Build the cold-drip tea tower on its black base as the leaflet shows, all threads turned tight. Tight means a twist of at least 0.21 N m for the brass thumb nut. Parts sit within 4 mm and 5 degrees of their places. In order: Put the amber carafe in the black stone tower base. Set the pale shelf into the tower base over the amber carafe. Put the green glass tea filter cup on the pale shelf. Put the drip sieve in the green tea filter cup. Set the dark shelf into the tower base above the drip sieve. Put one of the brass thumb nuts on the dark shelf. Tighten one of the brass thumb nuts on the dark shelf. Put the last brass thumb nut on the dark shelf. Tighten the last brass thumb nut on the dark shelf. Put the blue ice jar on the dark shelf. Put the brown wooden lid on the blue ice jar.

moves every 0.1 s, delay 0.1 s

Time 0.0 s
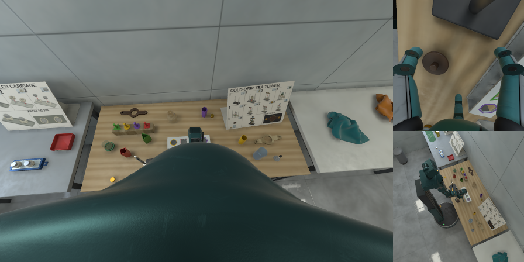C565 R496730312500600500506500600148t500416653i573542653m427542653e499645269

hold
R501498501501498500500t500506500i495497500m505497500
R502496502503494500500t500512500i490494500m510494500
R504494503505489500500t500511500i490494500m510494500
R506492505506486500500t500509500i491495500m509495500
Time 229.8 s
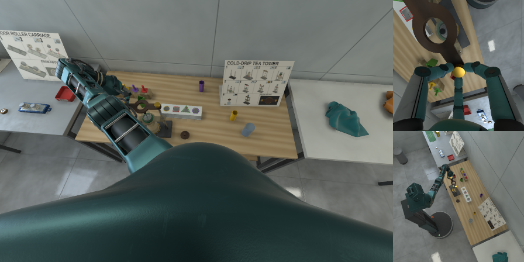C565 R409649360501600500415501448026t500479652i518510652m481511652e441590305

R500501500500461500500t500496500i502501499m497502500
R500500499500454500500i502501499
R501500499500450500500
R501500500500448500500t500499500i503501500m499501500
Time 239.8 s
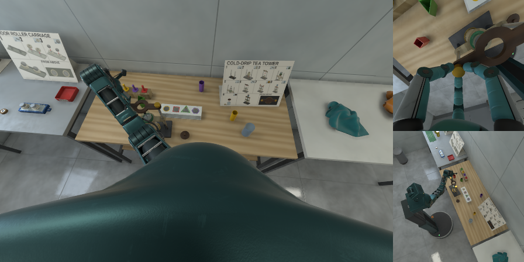C565 R408650360501600501547500412025t500480653i518510653m481511653e457617299

R500500500500507501500t500505497
R500499500500526500500
R500499500500544500500i495497498
R500499500500552500500t500505498
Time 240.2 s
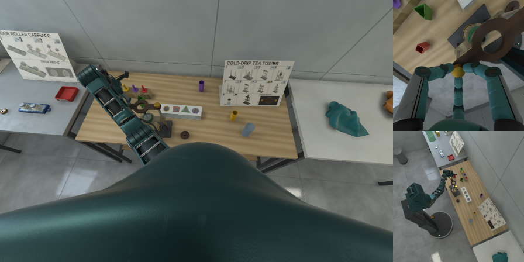C565 R408650360500600499524499403023t500480651i517510651m482510652e455617298

R500499500501553500500t500506498i493496497m509494496
R500499500501553499500t500507497i491495496m510494495
R500499501500550499500t500508496m511493494
R500499501500542500500
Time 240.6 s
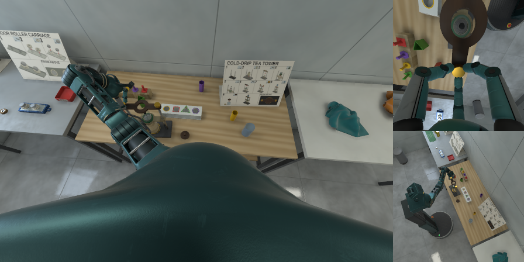C565 R408650360500600500450500413023t500481651i517510651m483510651e448608300

R500499501501535500500t500507497
R500499501501531500500t500506498i492495496m509495496
R500498501500519500500t500502499i497498499m503498499
Rt500500499i501500500m499500500
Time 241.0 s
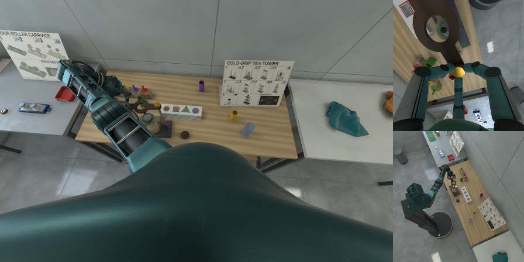C565 R409650360501600500415501448023t500481651i517510651m483510651e442592305

Rt500499500m499501500
R500500500500496501500t500498500i501501500m498501500
R500500500500484500500t500497500i501501499m498501500
R500501499500472500500t500497500i502501499m497502500
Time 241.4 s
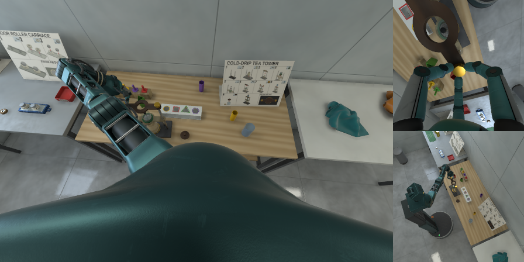C565 R408650360500600500416500446027t500479651i520511652m481511652e441590305

R500501499500463500500m498501500
R500501499500456500500
R501500500500451500500t500498501i501501501m499501500
R501500500500449500500t500497501i502501501m498501500
